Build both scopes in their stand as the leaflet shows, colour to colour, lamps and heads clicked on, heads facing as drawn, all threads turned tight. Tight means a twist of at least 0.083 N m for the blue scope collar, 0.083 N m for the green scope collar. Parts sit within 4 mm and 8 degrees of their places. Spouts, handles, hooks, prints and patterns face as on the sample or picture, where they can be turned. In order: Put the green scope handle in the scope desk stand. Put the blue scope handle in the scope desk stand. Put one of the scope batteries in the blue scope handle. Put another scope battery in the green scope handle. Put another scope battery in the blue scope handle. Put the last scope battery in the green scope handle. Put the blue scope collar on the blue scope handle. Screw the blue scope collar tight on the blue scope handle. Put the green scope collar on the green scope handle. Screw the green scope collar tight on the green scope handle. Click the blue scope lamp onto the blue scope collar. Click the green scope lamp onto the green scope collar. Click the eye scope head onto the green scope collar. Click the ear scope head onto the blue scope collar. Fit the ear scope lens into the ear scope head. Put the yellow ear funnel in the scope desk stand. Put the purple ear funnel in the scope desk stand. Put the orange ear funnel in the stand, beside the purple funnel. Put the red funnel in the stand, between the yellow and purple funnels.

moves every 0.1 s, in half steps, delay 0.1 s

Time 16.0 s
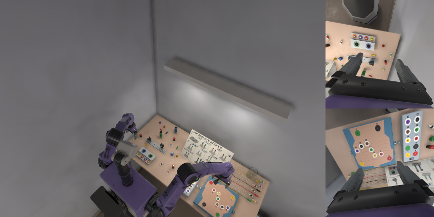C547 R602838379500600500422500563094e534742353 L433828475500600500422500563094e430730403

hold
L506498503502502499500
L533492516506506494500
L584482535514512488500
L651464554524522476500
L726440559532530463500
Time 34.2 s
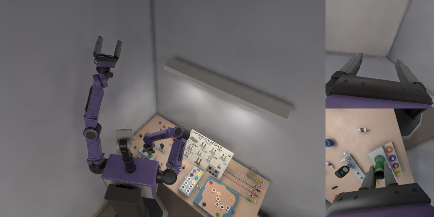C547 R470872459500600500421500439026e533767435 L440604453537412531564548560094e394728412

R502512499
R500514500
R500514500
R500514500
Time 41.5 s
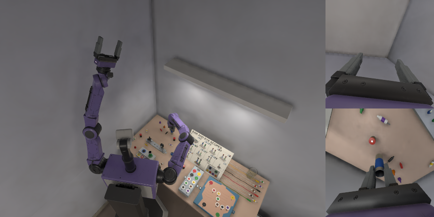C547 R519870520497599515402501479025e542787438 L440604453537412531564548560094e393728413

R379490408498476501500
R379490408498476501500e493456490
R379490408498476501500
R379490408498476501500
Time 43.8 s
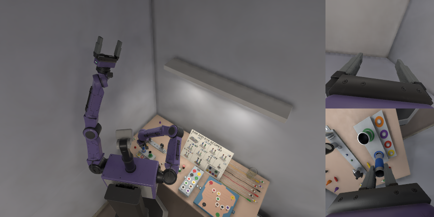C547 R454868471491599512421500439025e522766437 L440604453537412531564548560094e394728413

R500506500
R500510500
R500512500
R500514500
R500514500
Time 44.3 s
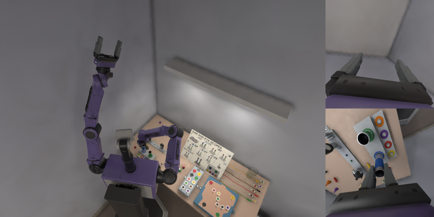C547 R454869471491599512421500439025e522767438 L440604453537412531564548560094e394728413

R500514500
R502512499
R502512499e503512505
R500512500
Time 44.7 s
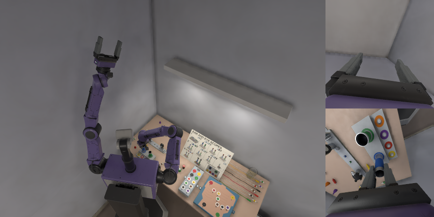C547 R454871471491599512421500439025e521768438 L440604453537412531564548560094e394728413

R500514500
R500514500
R500514500
R500512500
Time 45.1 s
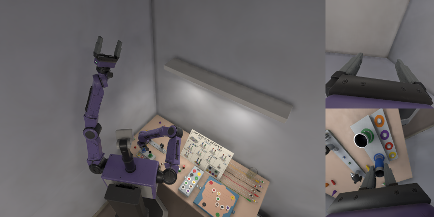C547 R454874471491599512421500439025e521770439 L440604453537412531564548560094e394728413

R500514500
R500514500
R499512498
hold
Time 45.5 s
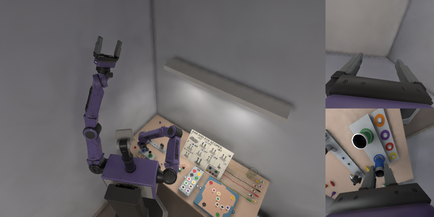C547 R454876471491599512421500439025e520771440 L440604453537412531564548560094e394728413

hold
hold
R500500500501500502518
hold
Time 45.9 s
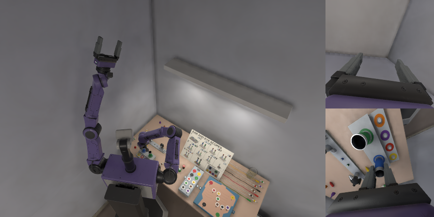C547 R454877471491599512421500439037e520771440 L440604453537412531564548560094e394728413

hold
R500500500500500500500
hold
hold
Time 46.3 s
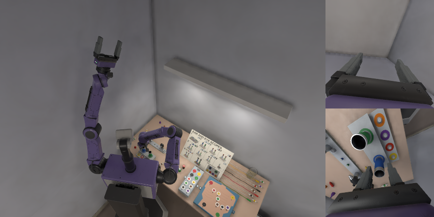C547 R454877471491599512421500439043e520771440 L440604453537412531564548560094e394728413

hold
hold
R500480500500500500492
R500460504
R493450533504500503500
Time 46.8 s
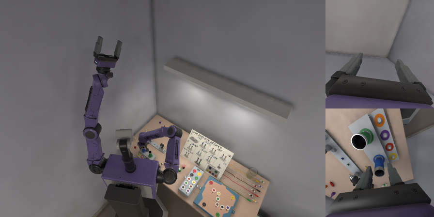C547 R454874471491599512421500439035e521770439 L440604453537412531564548560094e394728413

R484456565508500507500e507504501
R476480596512500510500e498530513
R471506612515500510500e487552523
R471524621515500512500
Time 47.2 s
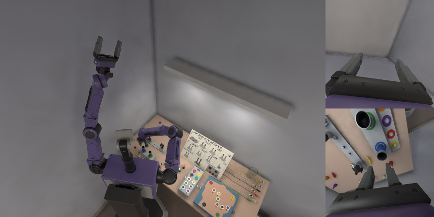C547 R451869482487598516421500439035e521771439 L440604453537412531564548560094e394728413

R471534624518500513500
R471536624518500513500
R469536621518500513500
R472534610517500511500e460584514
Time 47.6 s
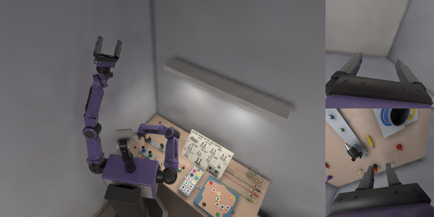C547 R446875502481595525421500439035e517782443 L440604453537412531564548560094e393728413

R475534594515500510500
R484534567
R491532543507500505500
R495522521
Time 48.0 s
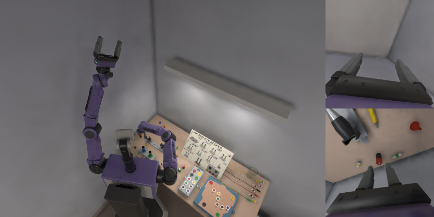C547 R442881517476592531421499439035e510796445 L440604453537412531564548560094e393728413

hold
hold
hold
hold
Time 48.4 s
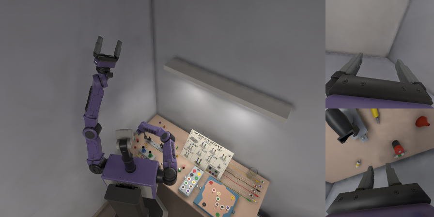C547 R442882518475591532421500439035e509798445 L440604453537412531564548560094e393728413

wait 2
R496484493499496498500
R491470482498492496500
R481472460494480494500
R474486437490470489500
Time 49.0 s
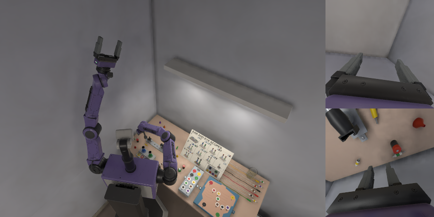C547 R441879515475592530424500436035e510795445 L440604453537412531564548560094e393728413

R471502427487466489500
R471512432488466490500e497504499
R478520450492474493500e496514500
R487524466494484494500e496518500
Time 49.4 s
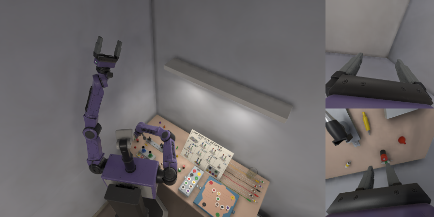C547 R436880506476595521435500424035e509794445 L440604453537412531564548560094e393728413

R493520483e496514500
Re497506499
hold
hold
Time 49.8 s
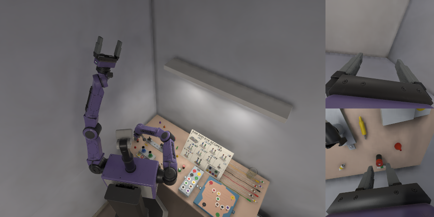C547 R435883503477596518439500421035e509796445 L440604453537412531564548560094e394728413

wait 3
R502518499
R501534497
R501540497500498500500
R500534500
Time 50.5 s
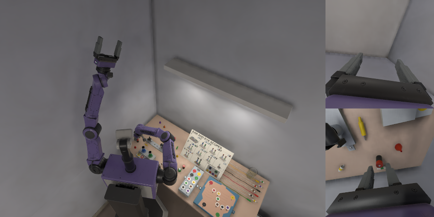C547 R435885502477596518439500421035e508797445 L440604453537412531564548560094e394728413

hold
hold
hold
hold
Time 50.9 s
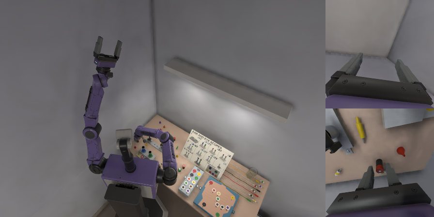C547 R435889502477596518440500420035e507800445 L440604453537412531564548560094e394728413

R499500498500500500465
hold
hold
R500500500
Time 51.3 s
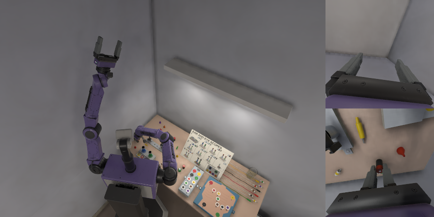C547 R435889502477596518440500420020e507800445 L440604453537412531564548560094e394728413

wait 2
R500478500
R503452496500502500500
R514422479500506500500e538436498
R527406456500510500500
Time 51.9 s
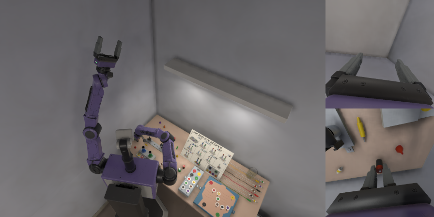C547 R435885502477596518439500421020e508798445 L440604453537412531564548560094e394728413

R542404430500516500500
R553414408498522501500
R562426395498524501500e570384461
R564434389498526501500e563392453
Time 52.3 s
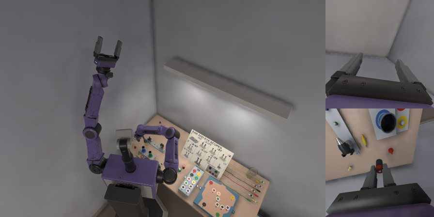C547 R442870491478595521432500427020e517781443 L440604453537412531564548560094e394728413

R561442398497524499500e555404450
R553454408497522499500e541420453
R540476434497516499500
R527496456
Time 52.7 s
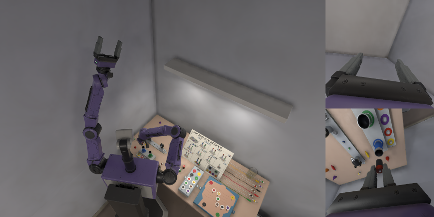C547 R451861475481595523423500436020e526765436 L440604453537412531564548560094e394728413

R513504477499506498500
R506504490
R503502496500502500500
hold
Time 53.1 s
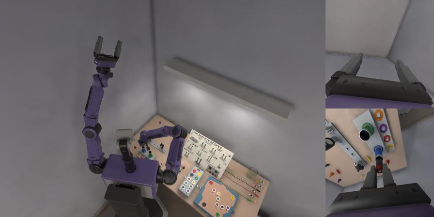C547 R454861471482596523421500439020e528761433 L440604453537412531564548560094e393728413

hold
hold
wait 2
R497502499
R497506499
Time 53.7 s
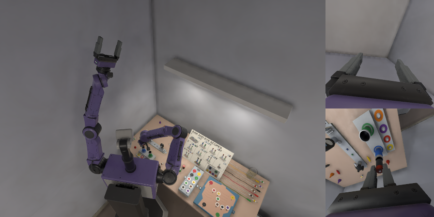C547 R454861471482596523421500439020e528761433 L440604453537412531564548560094e393728413

R499510498
R500512500
R500512500
R500512500
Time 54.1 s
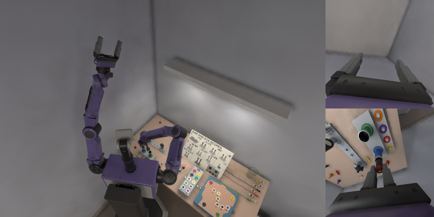C547 R454863471482596523421500439020e527761433 L440604453537412531564548560094e393728413

R500512500
R500512500
R500512500
R500512500
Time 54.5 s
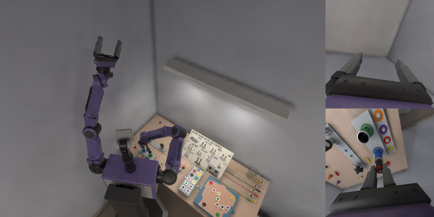C547 R454865471482596523421500439020e527762434 L440604453537412531564548560094e393728413

R500512500
R500514500
R500514500
R500514500
